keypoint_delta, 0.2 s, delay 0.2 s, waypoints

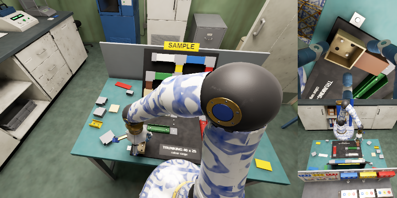R -50 631 262, 2 100 1, 13 -1 99, 68, tips 0 -40 146, 37 21 146, -37 22 147. Base. Camera 1553, 0 76 66, 100 0 0

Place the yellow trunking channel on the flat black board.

R477488515498500494502501502t500497500i502501500m498501500 B500500500
